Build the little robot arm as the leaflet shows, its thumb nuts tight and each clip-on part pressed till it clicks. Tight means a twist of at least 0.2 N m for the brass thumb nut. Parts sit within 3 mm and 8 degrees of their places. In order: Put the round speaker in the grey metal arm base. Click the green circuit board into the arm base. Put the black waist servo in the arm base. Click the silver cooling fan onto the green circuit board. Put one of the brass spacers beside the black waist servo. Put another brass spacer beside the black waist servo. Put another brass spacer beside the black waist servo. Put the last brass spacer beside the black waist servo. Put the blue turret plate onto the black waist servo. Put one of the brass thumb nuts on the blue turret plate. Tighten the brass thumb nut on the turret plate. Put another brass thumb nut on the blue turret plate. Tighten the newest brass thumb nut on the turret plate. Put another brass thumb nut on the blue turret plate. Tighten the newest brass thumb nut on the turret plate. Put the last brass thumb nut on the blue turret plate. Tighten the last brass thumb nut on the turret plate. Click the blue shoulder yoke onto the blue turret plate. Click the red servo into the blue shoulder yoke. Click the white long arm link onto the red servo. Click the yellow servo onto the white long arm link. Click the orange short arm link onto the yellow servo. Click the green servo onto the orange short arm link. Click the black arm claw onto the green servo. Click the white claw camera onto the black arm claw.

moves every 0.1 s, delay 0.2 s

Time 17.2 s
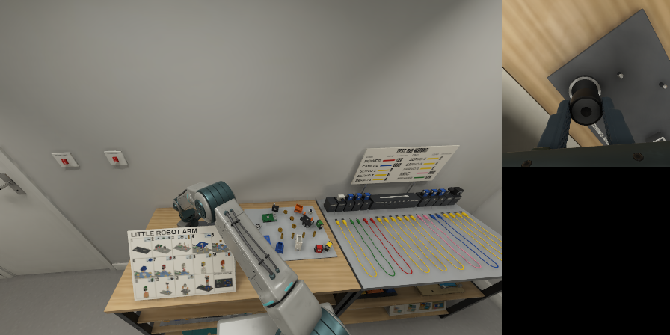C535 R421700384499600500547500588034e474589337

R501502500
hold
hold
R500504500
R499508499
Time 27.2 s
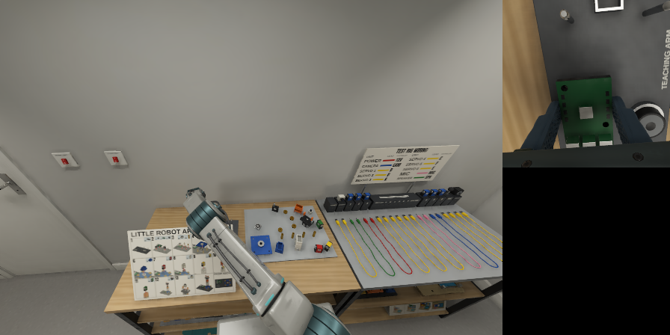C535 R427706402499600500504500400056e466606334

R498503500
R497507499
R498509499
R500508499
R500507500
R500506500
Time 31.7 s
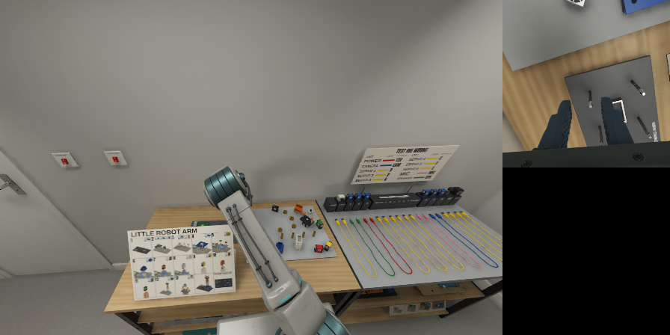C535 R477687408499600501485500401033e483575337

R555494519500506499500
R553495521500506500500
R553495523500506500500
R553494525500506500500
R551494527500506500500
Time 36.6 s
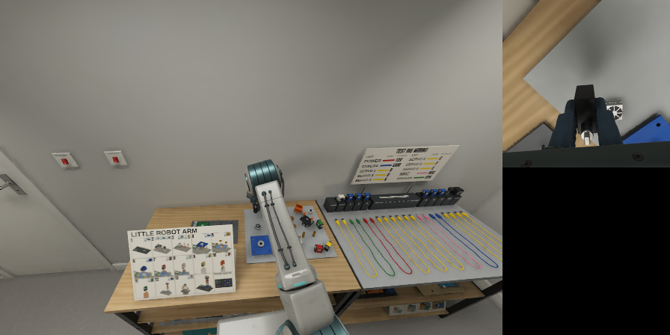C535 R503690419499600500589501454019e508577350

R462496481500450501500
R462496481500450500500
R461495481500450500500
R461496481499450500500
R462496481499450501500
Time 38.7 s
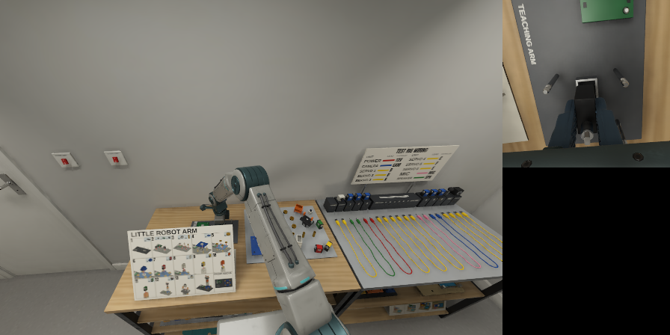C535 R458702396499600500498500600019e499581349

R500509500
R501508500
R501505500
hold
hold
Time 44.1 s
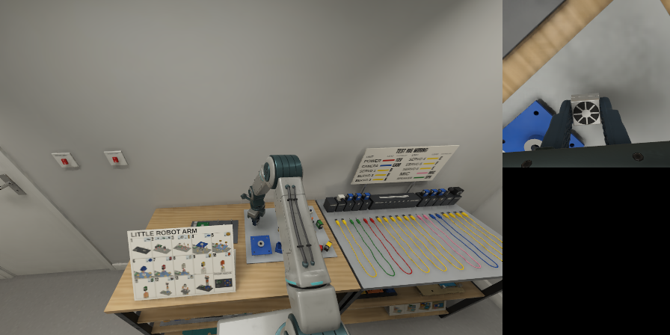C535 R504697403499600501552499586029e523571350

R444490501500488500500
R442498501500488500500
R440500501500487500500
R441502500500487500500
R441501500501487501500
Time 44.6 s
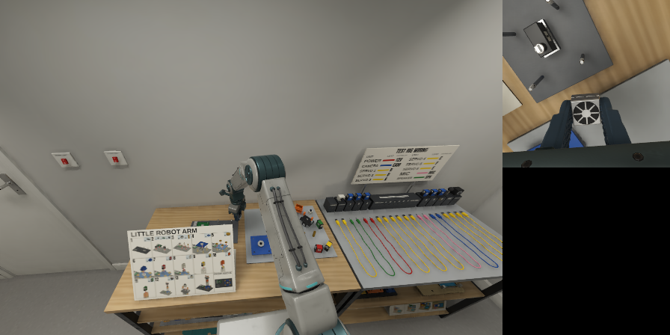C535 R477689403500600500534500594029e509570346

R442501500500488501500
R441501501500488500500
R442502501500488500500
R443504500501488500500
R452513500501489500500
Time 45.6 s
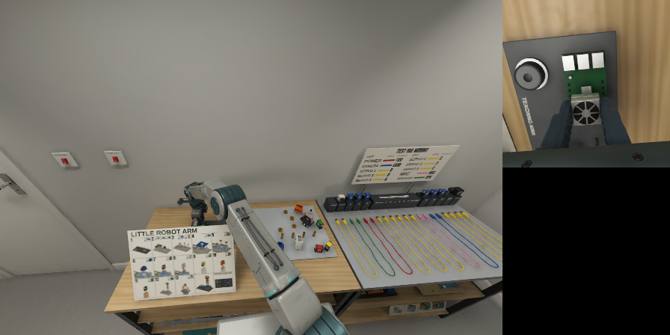C535 R427699402500600500497500600029e482598346

R500506500
hold
R501500500
hold
hold
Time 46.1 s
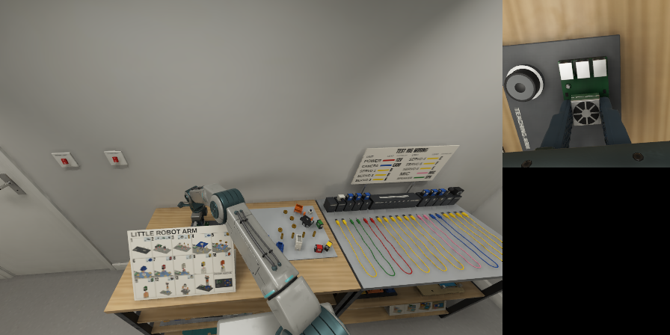C535 R427703402499600500497500600029e481603346

R500491500
R501480501
R506469504
R514466508
R527473515
R539484522499500499500
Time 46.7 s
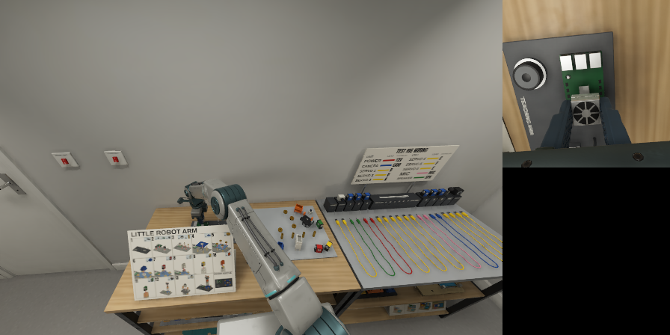C535 R428695403499600501497499600029e482598346

R547495527
R548501529
R548505529
R548508528
R545516527
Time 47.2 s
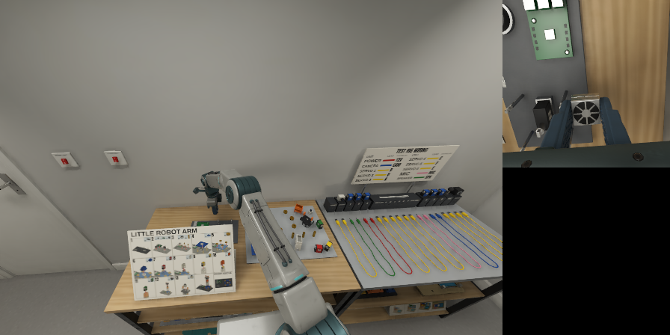C535 R448690416500600500497500600029e493592351

R539526523
R528535516
R517538510
R508534504
R503528502
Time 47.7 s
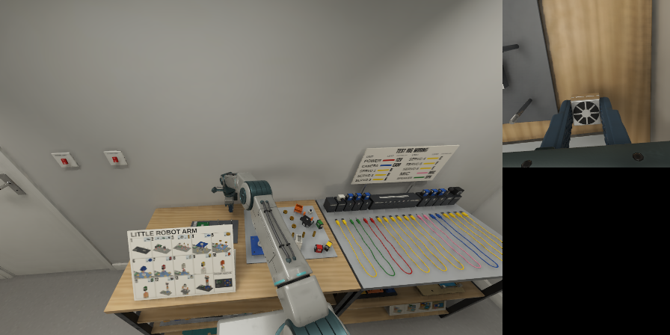C535 R467701427500600500497500600029e504602357

R500519500
R499512500
R500505500501500500500
hold
hold
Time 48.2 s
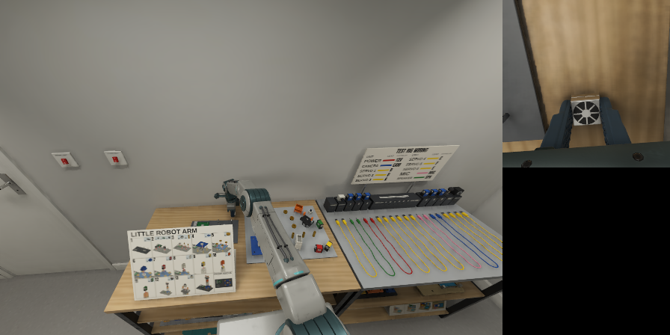C535 R469712428500600500497500600029e504612359

hold
R500501500500500500512
R500500500
hold
hold
R500498500
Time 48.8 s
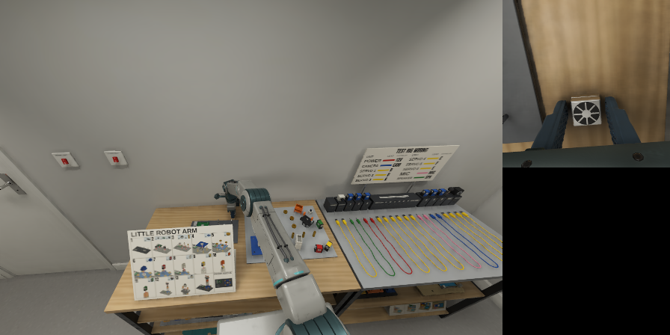C535 R469713428500600501497499600041e504612359

R500494500
R500489500
R500485500
R500485500
R500489500
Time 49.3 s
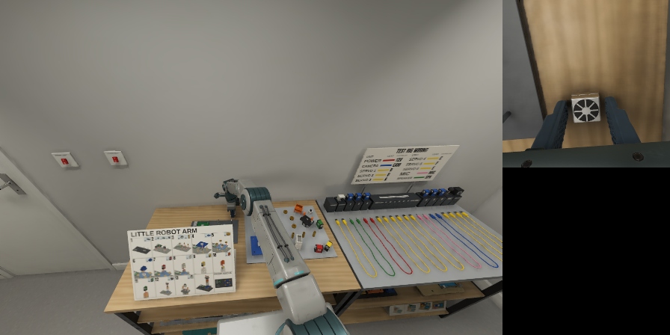C535 R469710428500600501497499600041e504610359

R500494500
R500497500
hold
hold
hold
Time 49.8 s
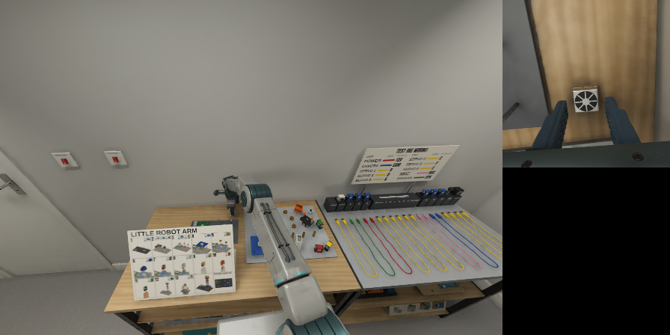C535 R469706428500600501497499600041e504606358

R500492500
R500483500
R500477500500501500500
R500478499
R500483500
R500490500
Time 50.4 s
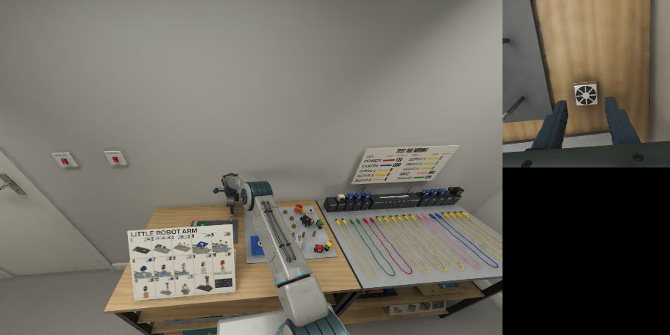C535 R469700428500600501498499600041e505602358

R500502500
R500510500
R500512500
R500509500
R500504500
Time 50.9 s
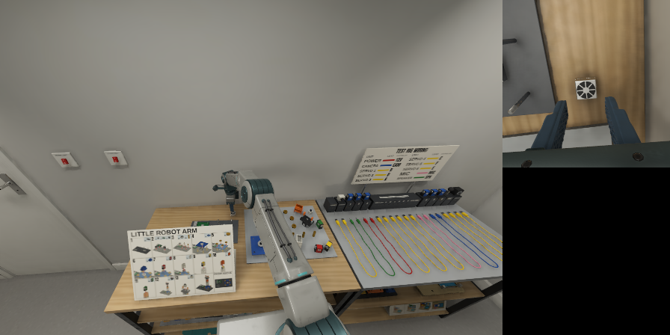C535 R469697428500600501498499600041e505600357

hold
hold
R501510500500500501500
R501520500
R501527500
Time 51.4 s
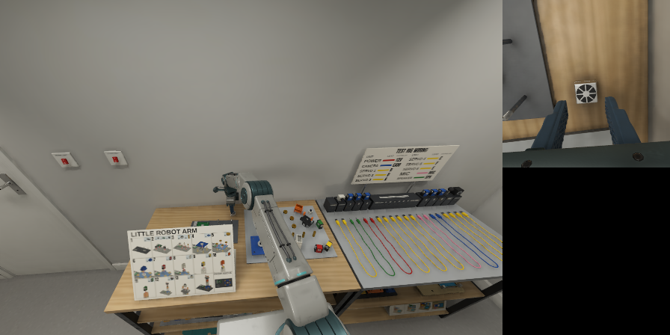C535 R468700428500600501498499600041e505602358

R499525500500499500500
R499520499
R500513500
R501506500
hold
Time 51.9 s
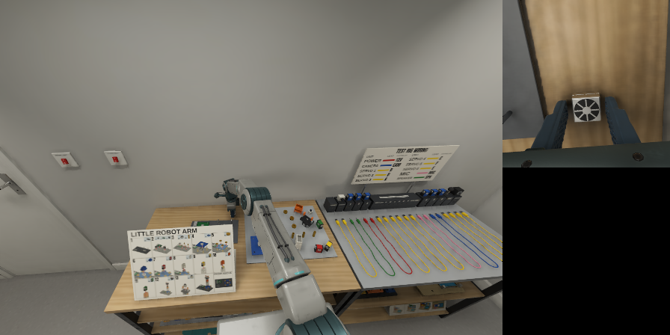C535 R469711428499600500497500600041e504610359

R500500500
R500500500500500500460
R500500500
hold
hold
hold
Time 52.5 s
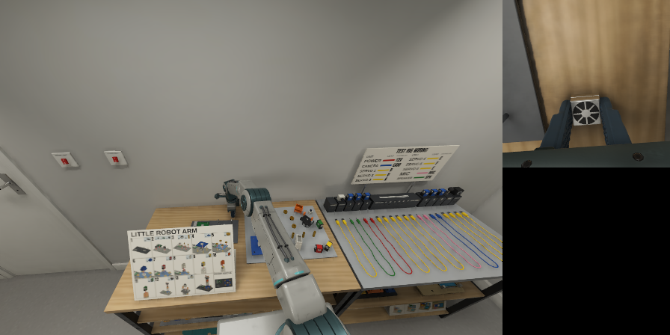C535 R469712428499600500497500600030e504612359

hold
R500491500
R499481499
R496469498
R491463494
R480460489
R471464483
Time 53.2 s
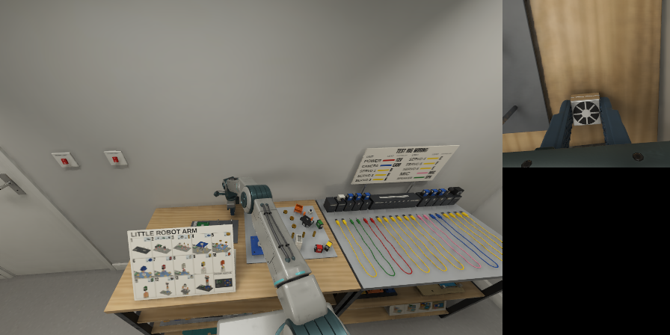C535 R468706428499600501497499600029e504606358

R462474477
R456485474
R453494472
R453498472
R454501472
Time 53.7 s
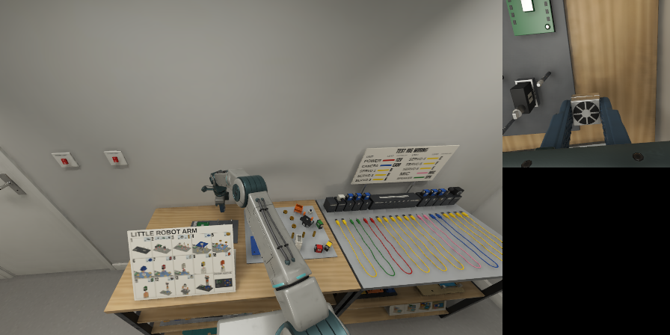C535 R453691419499600500497499600029e497593353

R457505474
R465514479
R474523485
R485526491
R493524496500500500500
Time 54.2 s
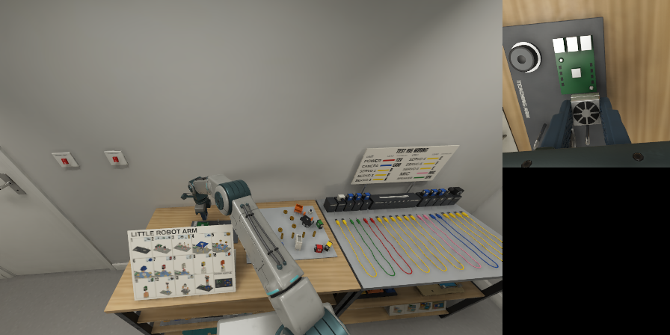C535 R431692405500600500497500600029e485595347

R498517499
R500511500
R500504500
hold
hold
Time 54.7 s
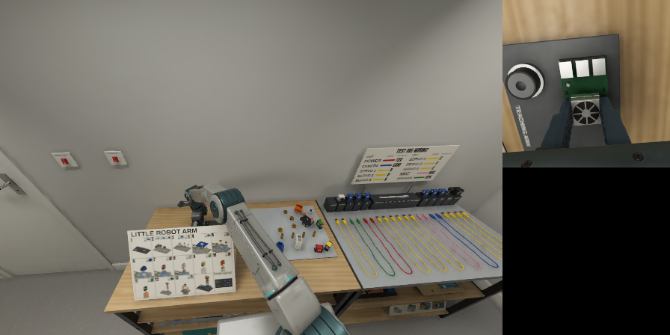C535 R427703402500600500497500600029e481603346

hold
R501491500
R502481501
R506469504
R513466508
R527472516
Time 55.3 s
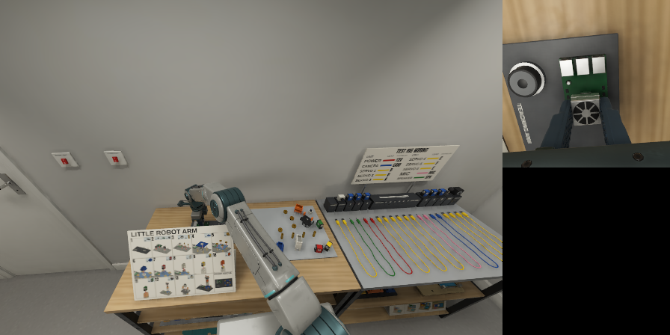C535 R427700402500600500497500600029e481600346

R539484523
R547496527
R548501528500500499500
R548505528
R548508529
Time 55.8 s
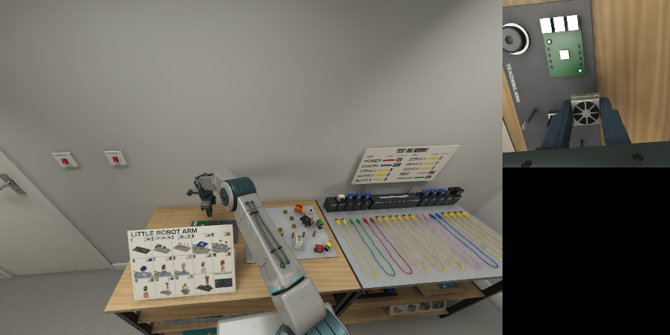C535 R441689411500600500497500600029e491592349

R545517527
R539526523
R527535516
R517537510
R508534504
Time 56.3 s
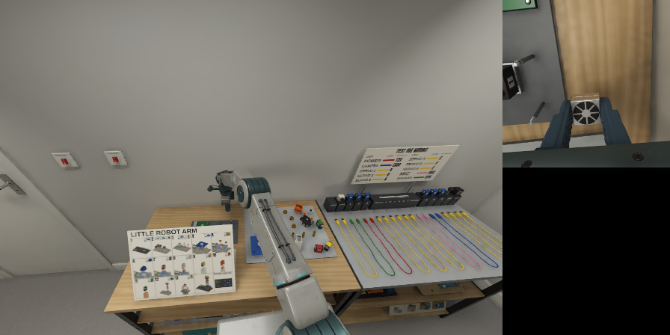C535 R464696425500600500497500600029e502598356

R503527502
R500519501
R500513500
hold
R500502499500501500500
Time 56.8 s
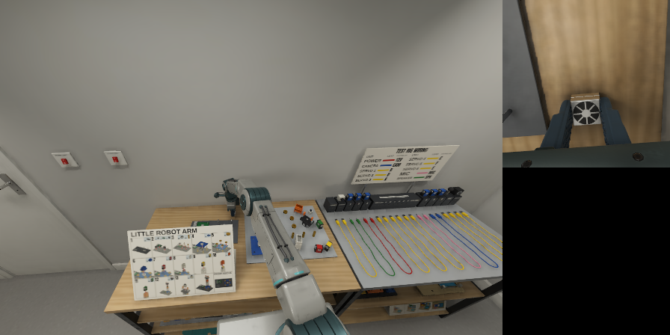C535 R469711428501600500497500600029e504611359

hold
hold
R500501500500500500512
hold
R500500500
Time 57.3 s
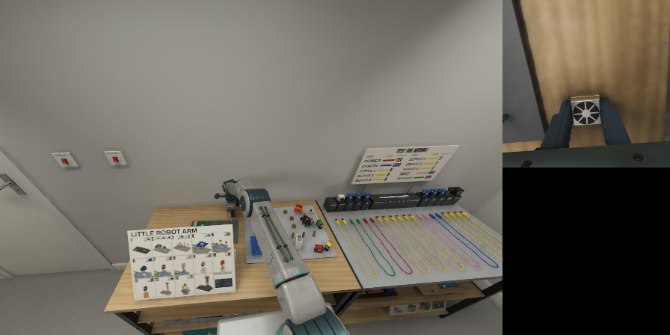C535 R469712428501600500498500600029e503612359

hold
R500498500
R500494500
R500488500
R500485500
R500486500
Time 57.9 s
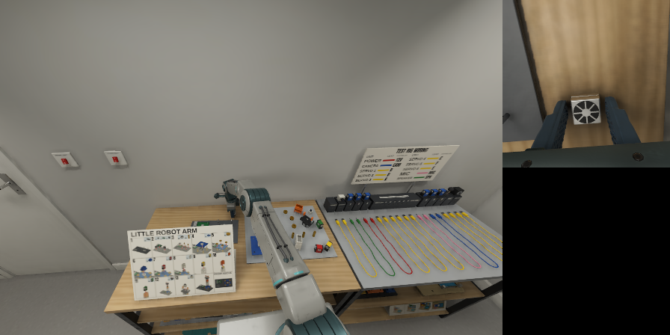C535 R469711428501600500498500600041e503612359

R500489500
R501494500
R500496500
hold
hold
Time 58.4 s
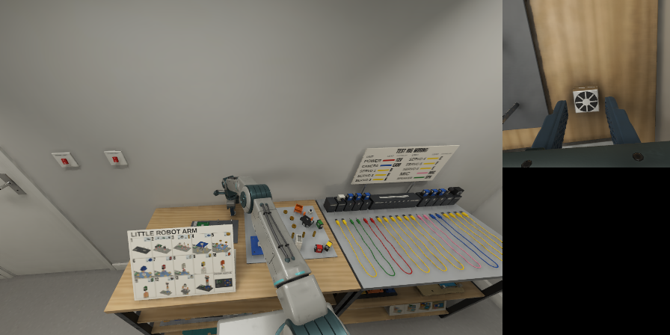C535 R469706428501600500498500600041e504607358

hold
R501492500
R501483500
R500477500
R500478500
R500483500500500501500
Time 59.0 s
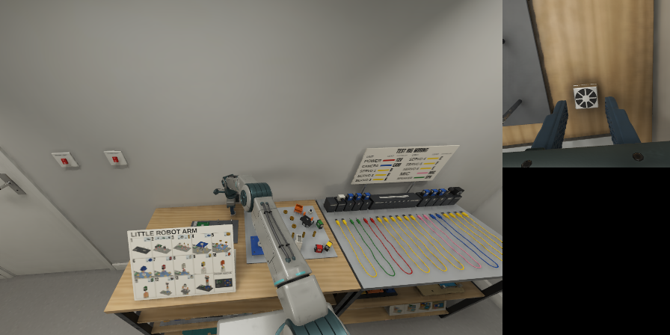C535 R469702428501600501498499600041e504604358

R500490500
R500502499
R500510500
R500512500
R500509500
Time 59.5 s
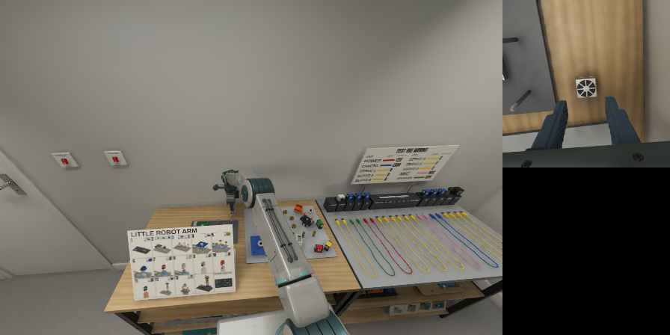C535 R469696428500600501498499600041e505599357

hold
R500502500
hold
hold
hold
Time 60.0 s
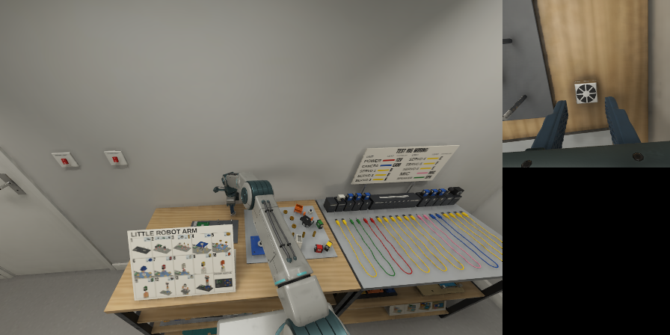C535 R469700428500600501498499600041e505602358

R500509500
R500519500
R500527500
R500525500
R500520500
R500513500
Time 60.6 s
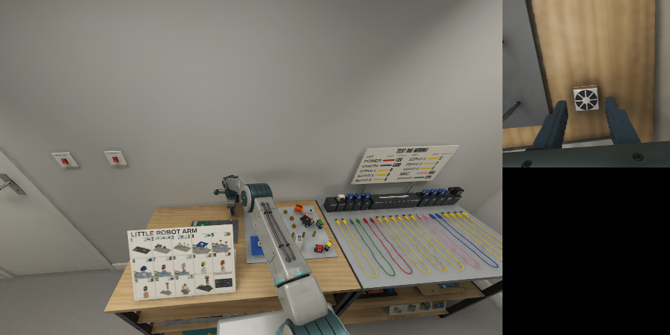C535 R469706428500600500498500600041e504607358

R500506500
hold
hold
R500500500500500500460
hold
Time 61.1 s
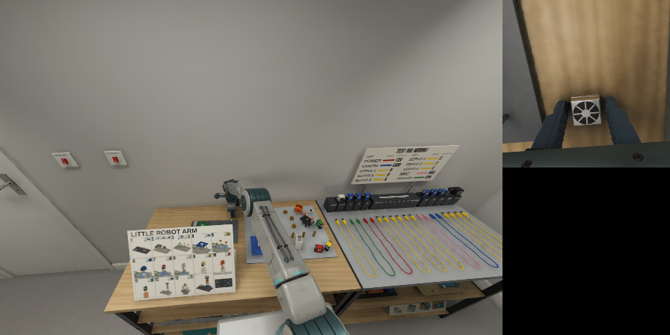C535 R469712428500600501498499600041e504612359

hold
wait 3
R500491500
R500481499
R496469498
R491463494
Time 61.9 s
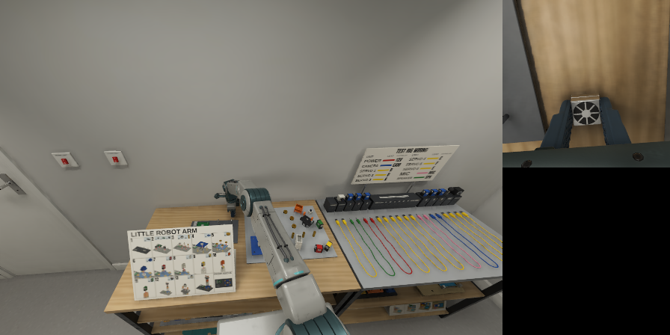C535 R469712428500600501498499600029e504611359

R480460489
R471463483
R462474477
R456486474
R453494472
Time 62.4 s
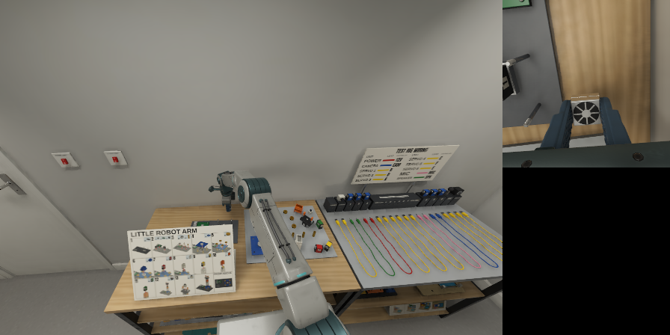C535 R461694424500600501498499600029e501596355

R453497472500499500500
R454500472
R456505474
R464515479
R474523484
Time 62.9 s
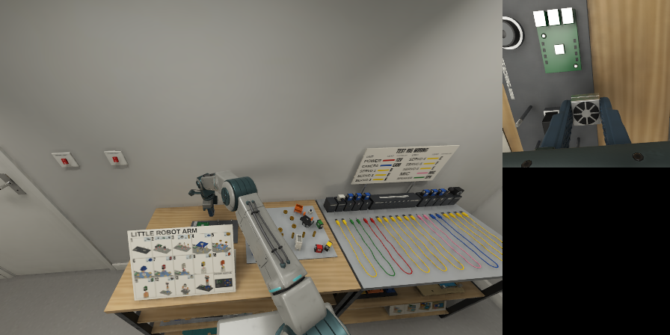C535 R439690410500600501497499600029e489592349

R486526491
R493523496500500500500
R498517499
R499512500
hold
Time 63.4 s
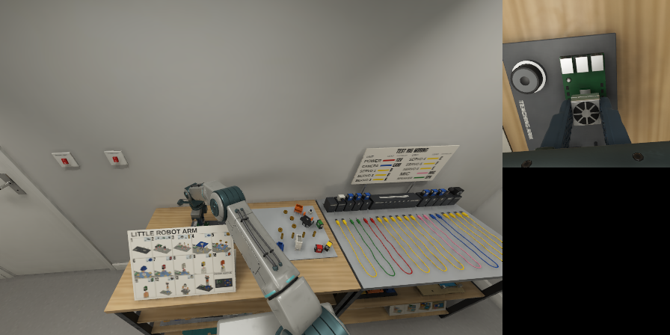C535 R427700403500600500497500600029e481600346

hold
hold
R501504499
R501508499
R501509499500500499500
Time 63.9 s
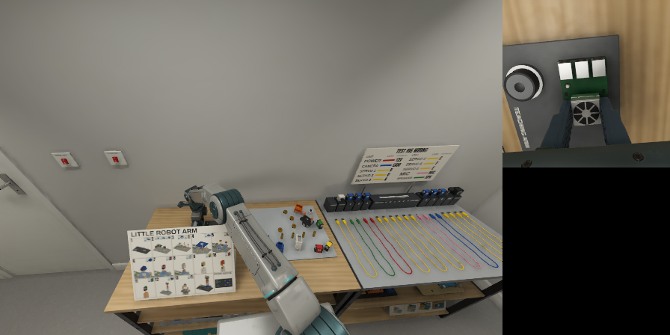C535 R427703403500600500497500600029e480603346

R500507500
R500506500
R500506500
hold
hold
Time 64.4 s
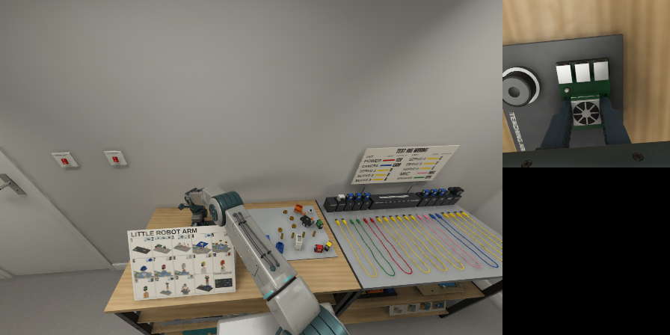C535 R427707402501600501497499600029e480606346

R501504500
R501506500
R501508500
R500510500
R500511500
hold
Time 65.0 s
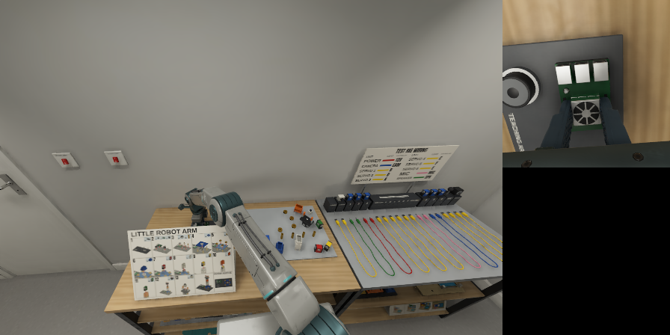C535 R426707403500600501497499600029e479607347

R501511500
hold
R501508500
R501504500
R500501500
R500498500
R500497500
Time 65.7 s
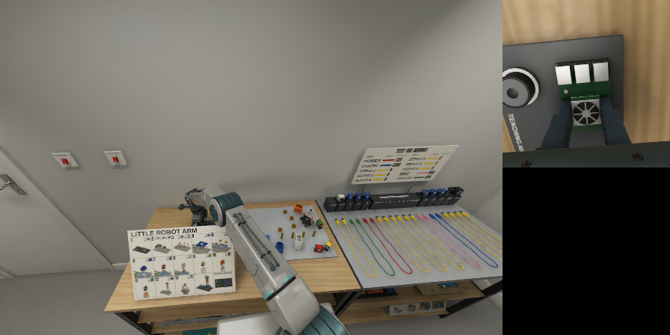C535 R426707403500600501497499600029e479607347

R501496500
hold
hold
R500496500500500500510
R500496500500500500509
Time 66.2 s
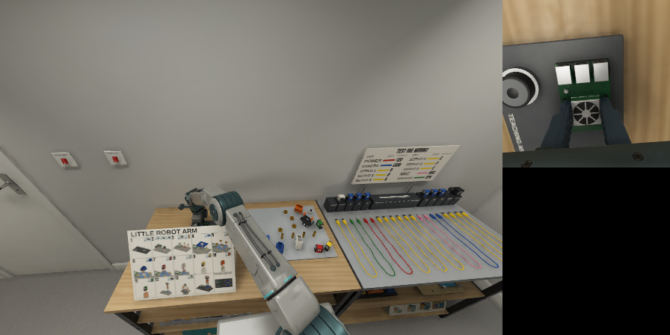C535 R427707402500600500497500600029e480606346

R501496499
R501492499
R502482500
R507469499500501500500
R515463497500503500487
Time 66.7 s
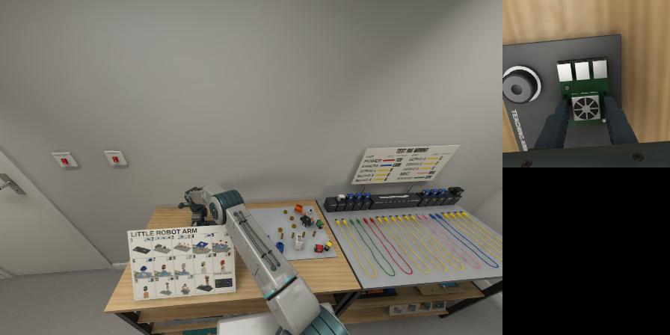C535 R427704402500600501497499600038e480604346

R530467495500506500500
R544477493499508500500
R553488492499510500500
R555493491499511500500
R556496491500511500500
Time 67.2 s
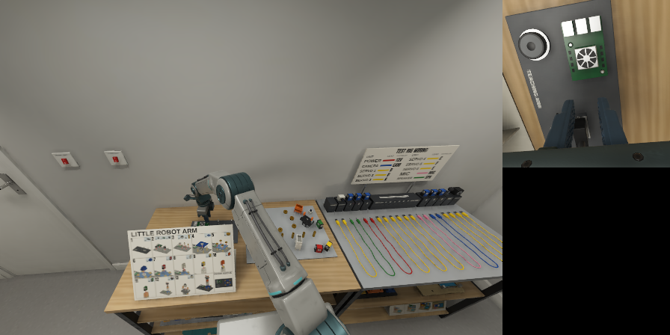C535 R441690401500600500506500600025e488585345

R557496492500511500500
R557496491500511500500
R557496491499511500500
R556496491499511500500
R557496491500511500500
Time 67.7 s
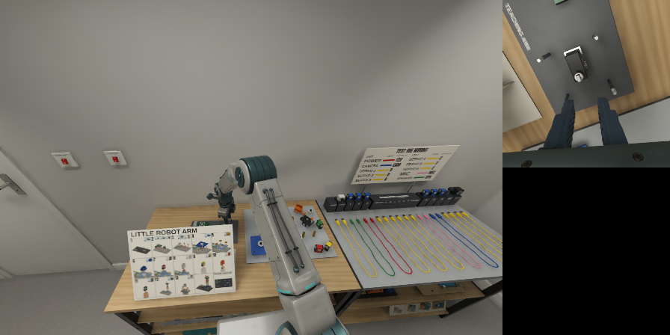C535 R469688397500600501525499597025e503569344

R556496491500511500500
R556496491500510500500
R556497492499510500500
R557496491499511499500
R557496491500511499500
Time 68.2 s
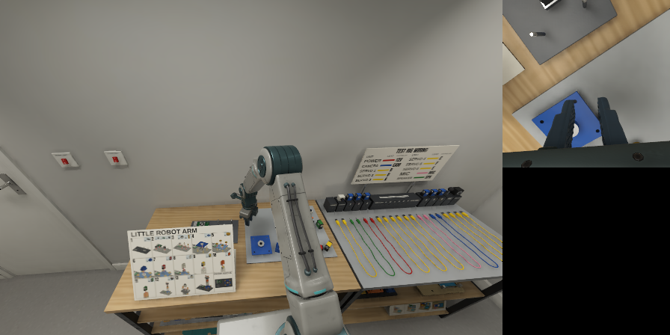C535 R498686393499600501543499590025e518559341

R556496491500511500500
R555497491500511500500
R554498492500510500500
R547503493500509500500
R538509494500508500500
